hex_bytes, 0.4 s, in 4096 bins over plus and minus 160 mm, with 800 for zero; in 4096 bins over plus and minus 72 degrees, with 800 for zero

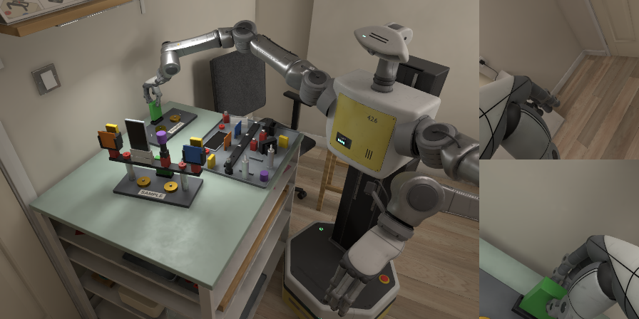R -392 757 1412, -1 100 0, -88 -1 47, 14, tips 16 35 134, 27 66 135, 6 66 135, -11 46 61. L 231 639 408, 0 100 0, 79 0 62, 104, tips 9 10 133, 25 -112 135, 6 -113 135, -11 -113 131. Base. Camera 872, 0 61 79, 100 0 0

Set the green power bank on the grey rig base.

8107EA84D8027FF7F2FFF800800800800800800800800800800800800800800800800800800000800800800800800800800800800800800800800800800
